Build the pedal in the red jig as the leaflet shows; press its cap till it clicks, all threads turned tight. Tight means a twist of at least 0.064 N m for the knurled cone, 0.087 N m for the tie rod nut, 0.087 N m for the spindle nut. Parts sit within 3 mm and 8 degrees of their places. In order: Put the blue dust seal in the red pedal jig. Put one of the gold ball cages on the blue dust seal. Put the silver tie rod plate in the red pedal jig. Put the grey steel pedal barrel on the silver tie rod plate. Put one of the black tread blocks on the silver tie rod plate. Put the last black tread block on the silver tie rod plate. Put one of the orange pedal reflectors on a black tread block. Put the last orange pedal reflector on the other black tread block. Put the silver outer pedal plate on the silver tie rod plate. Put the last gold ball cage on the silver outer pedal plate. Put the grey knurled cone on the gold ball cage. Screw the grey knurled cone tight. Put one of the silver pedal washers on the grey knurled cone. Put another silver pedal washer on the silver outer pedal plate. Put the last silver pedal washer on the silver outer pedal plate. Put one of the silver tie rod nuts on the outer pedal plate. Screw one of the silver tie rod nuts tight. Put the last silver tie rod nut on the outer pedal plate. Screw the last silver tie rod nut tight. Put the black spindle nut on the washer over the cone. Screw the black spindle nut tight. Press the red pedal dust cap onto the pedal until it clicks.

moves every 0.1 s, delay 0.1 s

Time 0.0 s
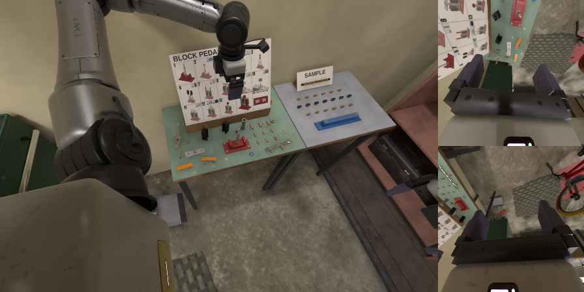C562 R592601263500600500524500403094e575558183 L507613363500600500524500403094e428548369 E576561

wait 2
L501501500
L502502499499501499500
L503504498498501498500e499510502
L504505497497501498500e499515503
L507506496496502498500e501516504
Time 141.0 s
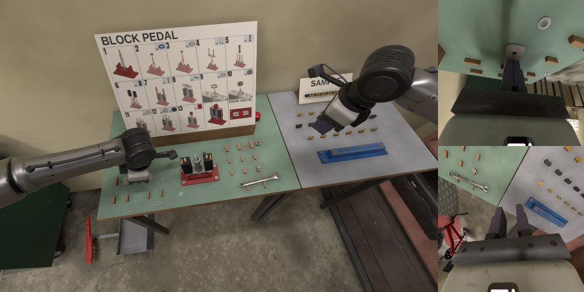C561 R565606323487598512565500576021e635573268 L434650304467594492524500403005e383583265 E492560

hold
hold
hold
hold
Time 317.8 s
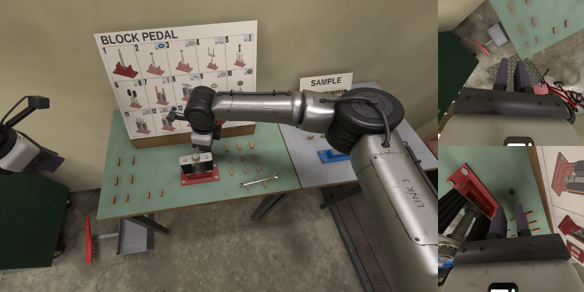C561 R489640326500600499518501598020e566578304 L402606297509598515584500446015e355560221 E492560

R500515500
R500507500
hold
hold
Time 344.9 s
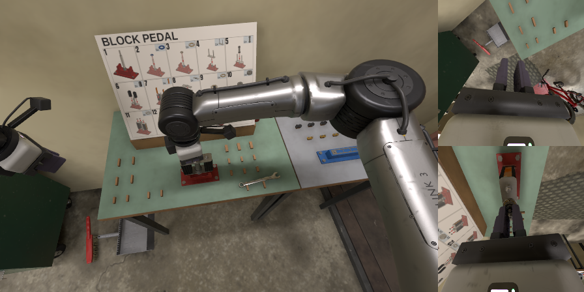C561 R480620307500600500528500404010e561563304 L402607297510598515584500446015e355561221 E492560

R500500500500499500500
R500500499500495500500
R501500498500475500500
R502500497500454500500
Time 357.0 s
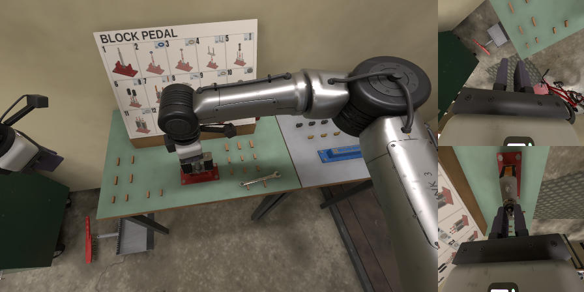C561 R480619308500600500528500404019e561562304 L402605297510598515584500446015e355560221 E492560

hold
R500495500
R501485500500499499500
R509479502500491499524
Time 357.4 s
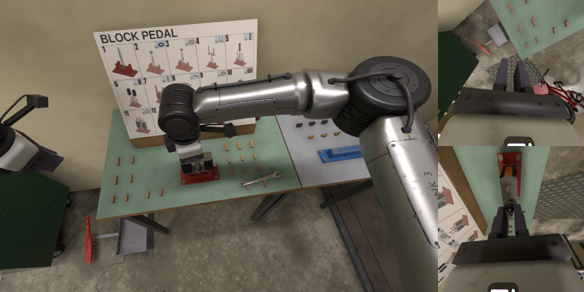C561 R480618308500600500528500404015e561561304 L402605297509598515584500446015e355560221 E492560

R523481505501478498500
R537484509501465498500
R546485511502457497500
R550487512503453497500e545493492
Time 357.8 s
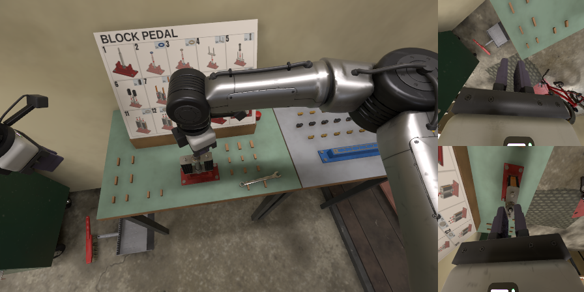C561 R489610309502600501554500416015e569558303 L402605297510598515584500446015e355560221 E492560

R551487512503452497500e547494489
R551487513503452498500e552495485
R551487513504452498500
R551487513504451499500
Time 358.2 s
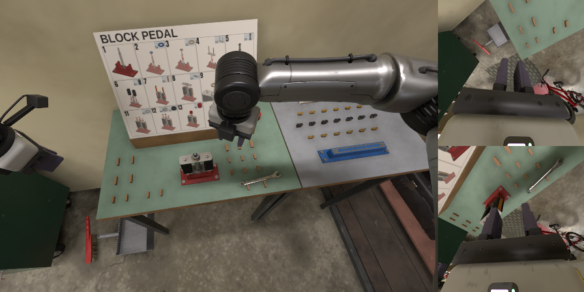C561 R510604314502600508595500469039e590555298 L402605297510598515584500446015e355560221 E492560

R551486513504451500500
R551487514503452501500
R550487515504452501500e546506471
R543488522503452501500e535505476
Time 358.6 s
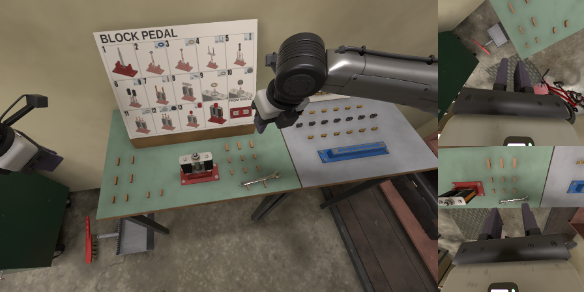C561 R531599320494599512593501537039e611557288 L402605297510598515584500446015e355560221 E492560

R532489532503452502500e518505487
R516493543502456503500e500506501
R501497550502463502500
R489500552502468502500
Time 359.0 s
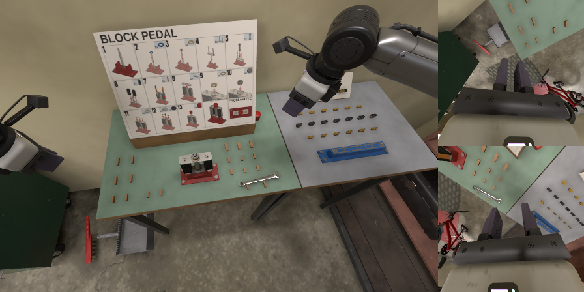C561 R545594332483598509549501587039e620560282 L402605297510598515584500446015e355560221 E492560

R484503553501471502500
R484510550501474502500
R486518544501478501500
R489526534501482501500e465511518
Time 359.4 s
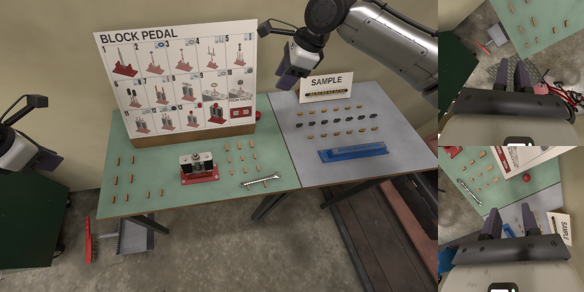C561 R541596354477597501509501600039e605563293 L402605297509598515584500446015e355560221 E492560

R491530524501487501500e474512512
R493533516501492500500e482514507
R496536510501495500500e488517506
R497535506500497500500e492516503
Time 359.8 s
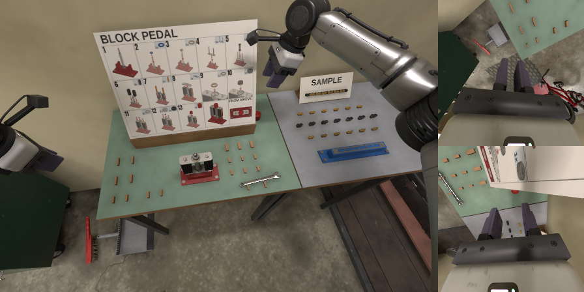C561 R537607365476597497489500599039e593568298 L402605297509598515584500446015e355560221 E492560

R498536503
R499538501
R500537500501500500500
R500536500
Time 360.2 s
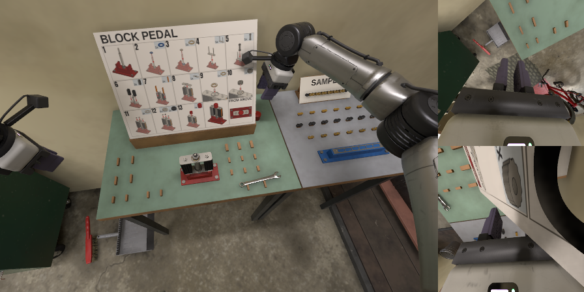C561 R537622367476597496486501599039e591575299 L402605297509598515584500446015e355560221 E492560

R500536500
R500533500
R500527500
R500517500
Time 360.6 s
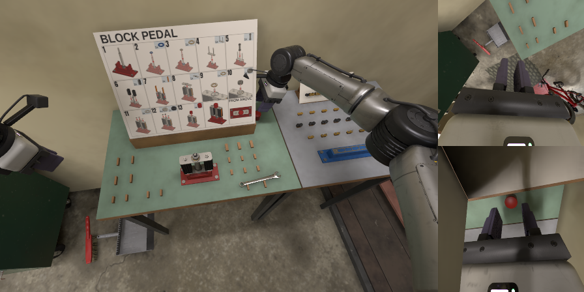C561 R537637367476597497486500599039e590583299 L402605297509598515584500446015e355560221 E492560

hold
hold
hold
hold
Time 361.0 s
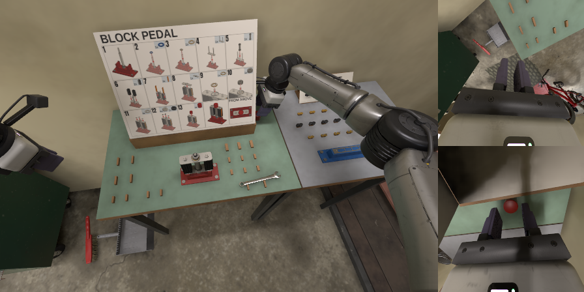C561 R537642367476597497486500599039e589586299 L402605297509598515584500446015e355560221 E492560

hold
R499497500e500494501
R498494499
R498498500
R499505500
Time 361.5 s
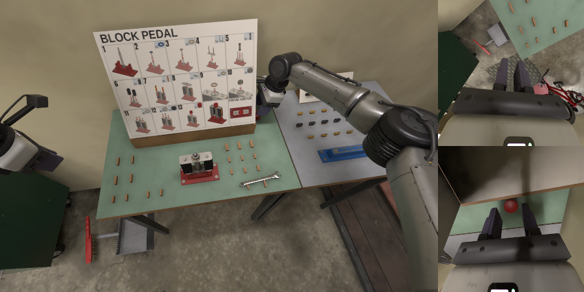C561 R536640367476597497486500599039e589584299 L402605297510598515584500446015e355560221 E492560

R499506499
hold
hold
hold
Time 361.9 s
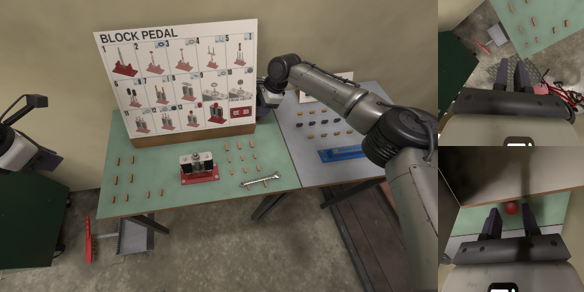C561 R536642366476597497486500599039e589585299 L402605297509598515584500446015e355560221 E492560

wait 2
R501497500
R502494501
R501498501
R500504500
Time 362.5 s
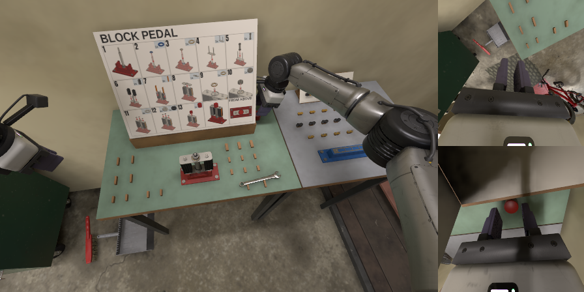C561 R536641367476597497486500599039e589584299 L402605297509598515584500446015e355560221 E492560

R500506499
hold
hold
hold
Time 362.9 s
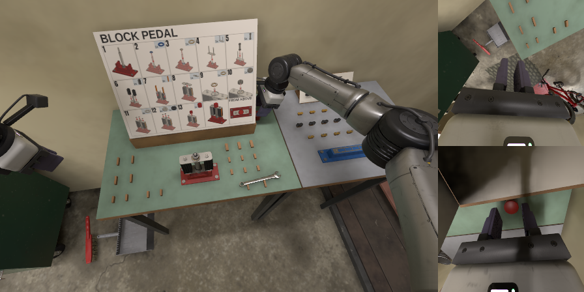C561 R537642366476597497486500599039e589585299 L402605297509598515584500446015e355560221 E492560

hold
R499496500
R499493500
R499497501
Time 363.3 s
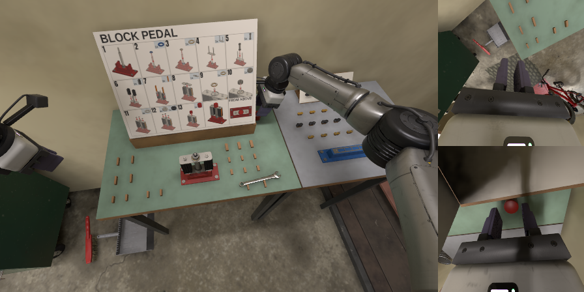C561 R536641367476597497486500599039e589585299 L402605297509598515584500446015e355560221 E492560

R500504500
R500506500
hold
R500500500
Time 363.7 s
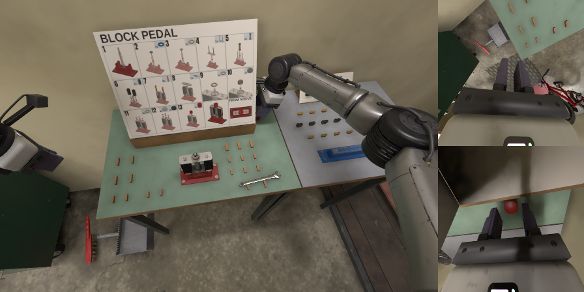C561 R536642367476597497486500599039e589585299 L402605297509598515584500446015e355560221 E492560

hold
hold
hold
R499496500
R499494500
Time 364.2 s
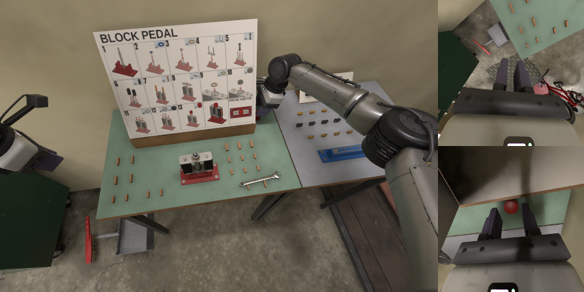C561 R536642367476597497486500599039e589585299 L402605297509598515584500446015e355560221 E492560

R499498500
R500505500
hold
hold
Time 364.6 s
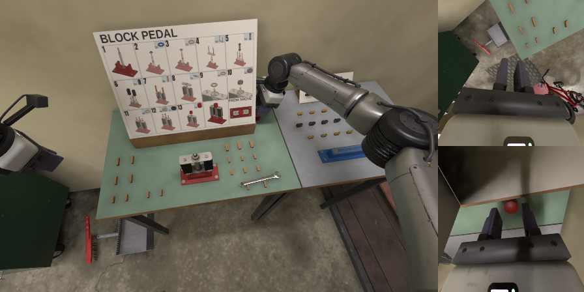C561 R536642367476597497486500599039e589585299 L402605297510598515584500446015e355560221 E492560

R500500500
hold
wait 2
R500496500
R501493500
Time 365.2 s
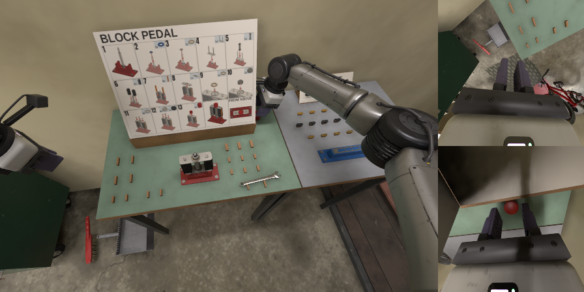C561 R536642366476597497486500599039e589585299 L402605297509598515584500446015e355560221 E492560

R501498500
R500505500
R499506500
hold
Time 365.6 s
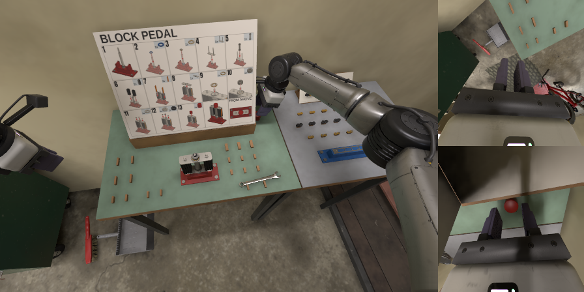C561 R536641366476597497486500599039e589585299 L402605297510598515584500446015e355560221 E492560

hold
hold
hold
hold
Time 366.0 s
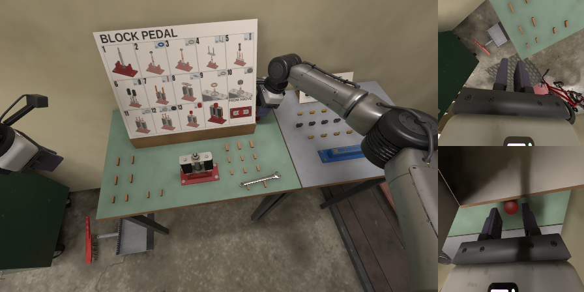C561 R536642367476597497486500599039e589585299 L402605297510598515584500446015e355560221 E492560

R501496500
R501493500
R501497500
R500505500
hold
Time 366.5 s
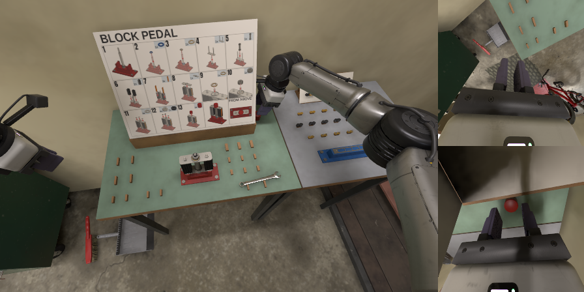C561 R537640367476597497486500599039e590585299 L402605297510598515584500446015e355560221 E492560

R499503500
hold
hold
hold
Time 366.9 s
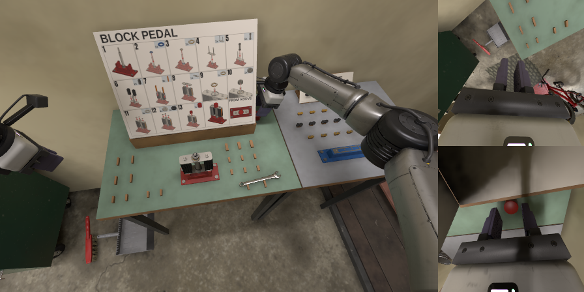C561 R536642367476597497486500599039e589585299 L402605297509598515584500446015e355560221 E492560

R500496500
R500493500
R500497500
R500504500
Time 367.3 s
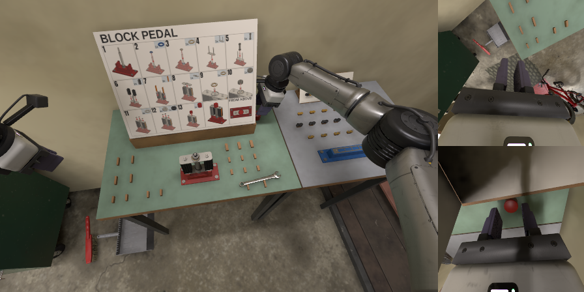C561 R536640367476597497486500599039e589585299 L402605297509598515584500446015e355560221 E492560

R499506499
R499503500
hold
hold
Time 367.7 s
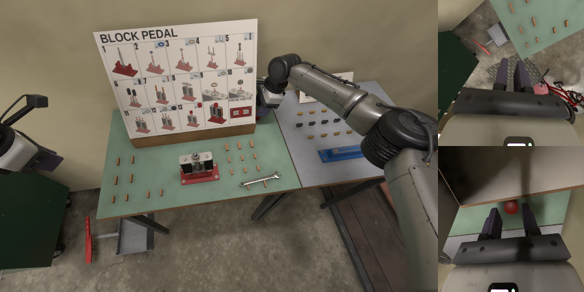C561 R536642367476597497486500599039e589586299 L402605297509598515584500446015e355560221 E492560

hold
hold
R500496500
R501493500
R501498500
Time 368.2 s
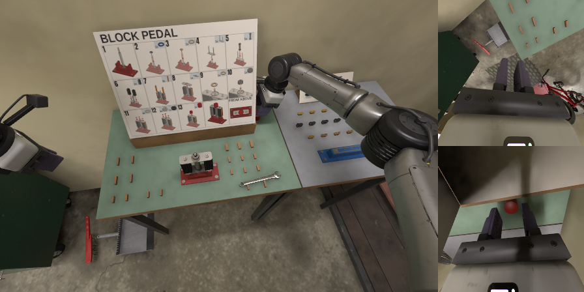C561 R536641367476597497486500599039e589585299 L402605297509598515584500446015e355560221 E492560

R501505500499501500500
hold
R499502500
hold
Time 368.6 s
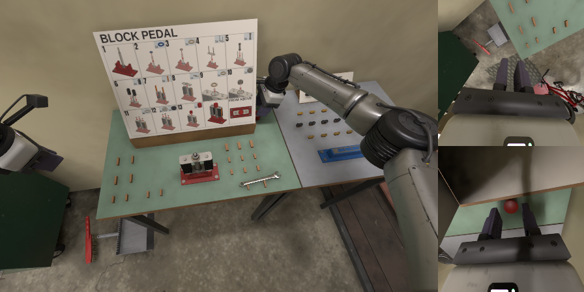C561 R537642367476597496487501599039e589586299 L402605297509598515584500446015e355560221 E492560

hold
hold
R500496499e501494501
R499494499500499500500
R500498500
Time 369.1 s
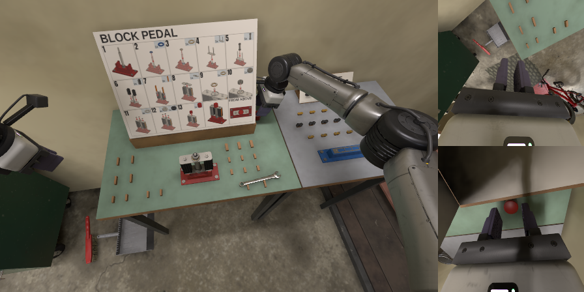C561 R536641366476597496487501599039e589585299 L402605297509598515584500446015e355560221 E492560

R500505500
R500506500
hold
R500500500
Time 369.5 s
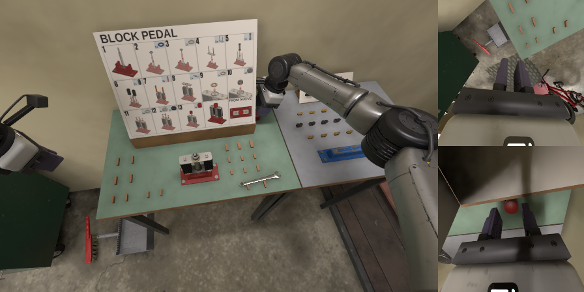C561 R536642367476597496486501599039e589585299 L402605297509598515584500446015e355560221 E492560

hold
hold
hold
R500496500
R499494500501500500500
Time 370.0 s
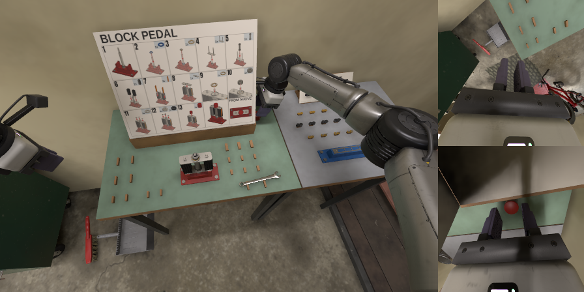C561 R536642366476597496486501599039e589585299 L402605297509598515584500446015e355560221 E492560

R499498500
R500505500
hold
hold
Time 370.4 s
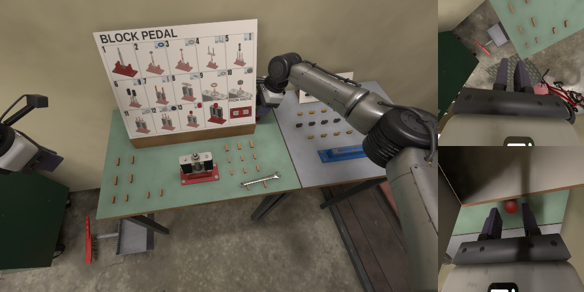C561 R536641366476597497486500599039e589585299 L402605297510598515584500446015e355560221 E492560

hold
R500500500
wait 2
R500497500
R501494501
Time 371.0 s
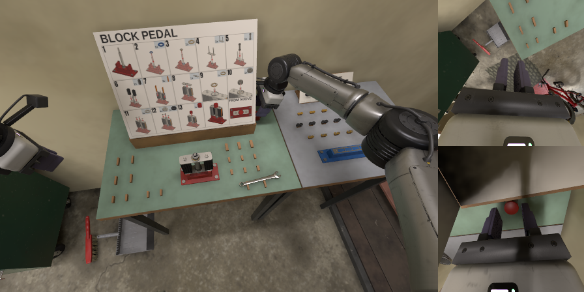C561 R536642366476597497486500599039e589585299 L402605297509598515584500446015e355560221 E492560

R501498501
R500504500
R499506499
hold
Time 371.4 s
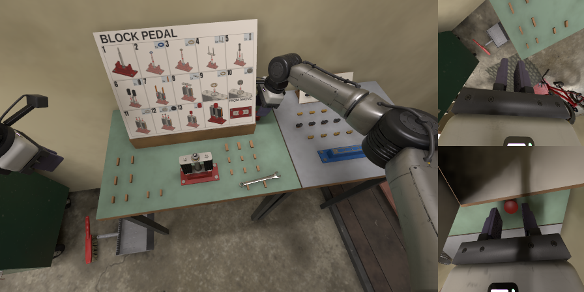C561 R536642366476597497486500599039e589585299 L402605297510598515584500446015e355560221 E492560

hold
hold
hold
R501506500
R501512501
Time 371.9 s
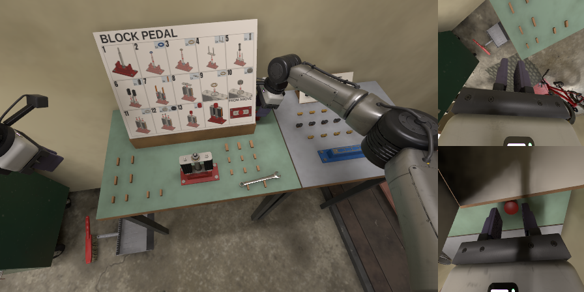C561 R536642366476597497486500599039e589585299 L402605297510598515584500446015e355560221 E492560

R501516500
R500515500
R501514500
R500511500
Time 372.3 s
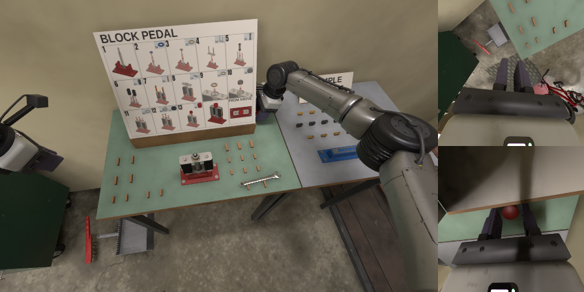C561 R536648367476597497486500599039e588588299 L402605297509598515584500446015e355560221 E492560

R500507500
hold
hold
R500500500500500500461
hold
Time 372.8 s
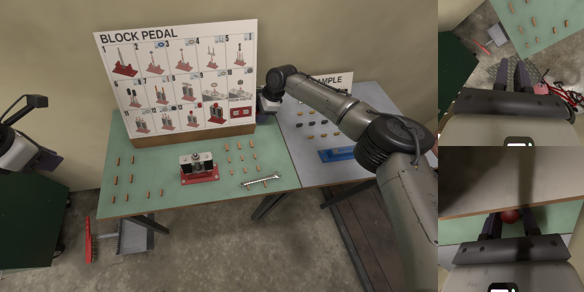C561 R537651367476597497486500599039e587590298 L402605297509598515584500446015e355560221 E492560

hold
hold
hold
hold
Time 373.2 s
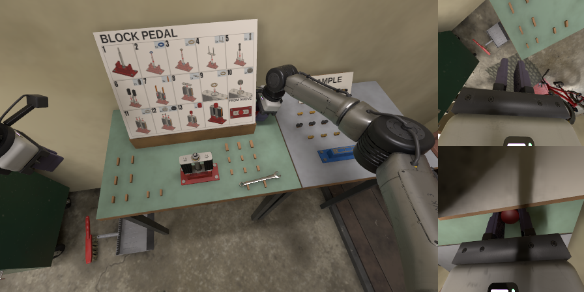C561 R537651367476597497486500599028e587590298 L402605297509598515584500446015e355560221 E492560

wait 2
R505492500
R510484498
R512477489e524486494
R510475477e532483491
R508471465e539482486
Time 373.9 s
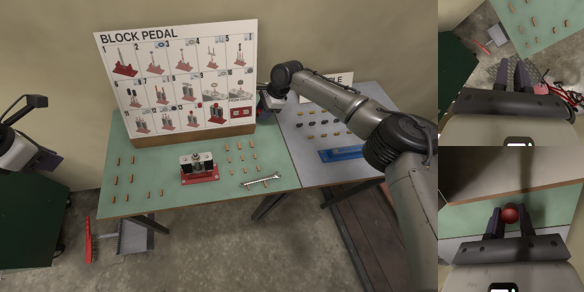C561 R540645365476597497486500599028e593587297 L402605297510598515584500446015e355560221 E492560

R507469457e541482483
R505467453
R503467452
R494467453499500500500
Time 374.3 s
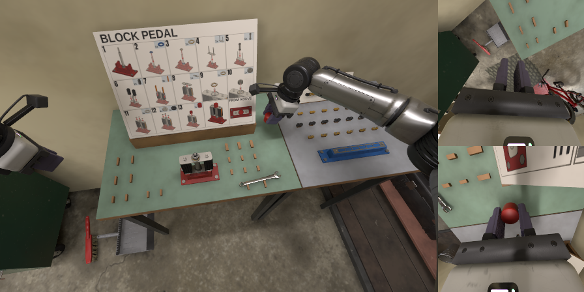C561 R542633348476597498486499599028e609579290 L402605297510598515584500446015e355560221 E492560

R484471455
R471475459499500499500e498486502
R461480465e486486510
R452485472499500499500
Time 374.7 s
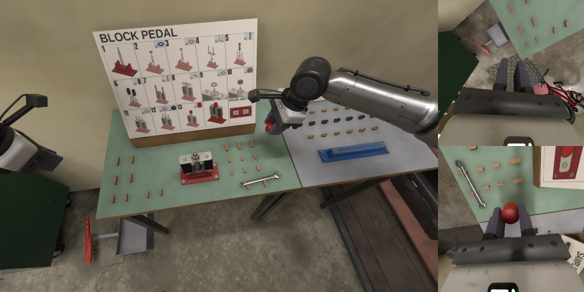C561 R537620330477597497487499599028e615574287 L402605297510598515584500446015e355560221 E492560

R448489477500500498500
R446492479
R446493480500500499500
R446493481500500499500
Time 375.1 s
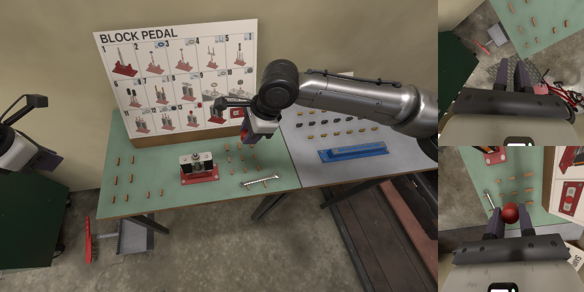C561 R516615320479598497487500599028e603571294 L402605297509598515584500446015e355560221 E492560

R446492482500500498500e451490517
R448493482e450489514
R453494483500500499500
R466501488
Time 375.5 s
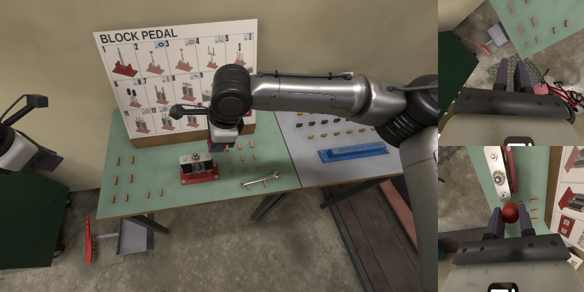C561 R493612312482598497487500599028e583567302 L402605297509598515584500446015e355560221 E492560

R480506493
R493506497500500500500
hold
hold
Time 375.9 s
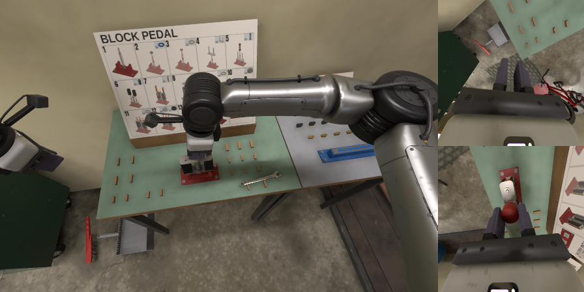C561 R483614308482598497487500599028e573568303 L402605297509598515584500446015e355560221 E492560

hold
hold
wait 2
R500505500499500505500
R501510500499500511500
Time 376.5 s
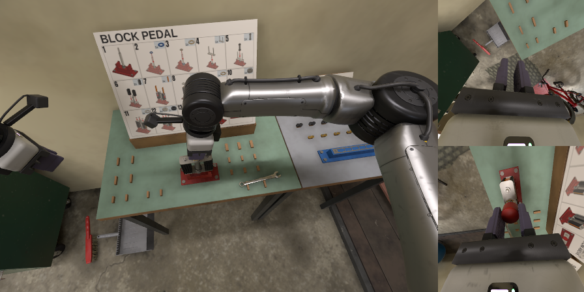C561 R484614308482598497487500599028e573568303 L402605297510598515584500446015e355560221 E492560

R502513499499500513500
R502511499499500511500
R501509500499500507500
R500506501
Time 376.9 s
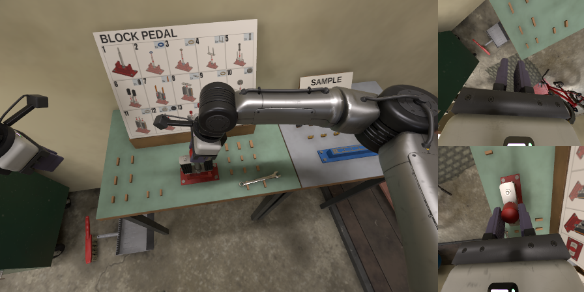C561 R484618308467594496487500599028e580575302 L402605297510598515584500446015e355560221 E492560

R498503500
R498502500500500499500
R498501500501500496500
R498501500501500494500
